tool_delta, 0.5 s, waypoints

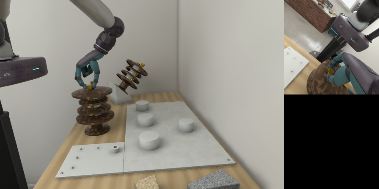R -212 163 719, 0 100 0, -99 0 -12, 18, tips 15 30 124, 24 62 125, 6 63 125, -10 43 56, -22 42 51. Base. Camera 1197, -1 28 96, 100 5 0

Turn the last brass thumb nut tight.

R500501500500500456508t500495500i501505500m499505500r500500500l500500500 B500500500
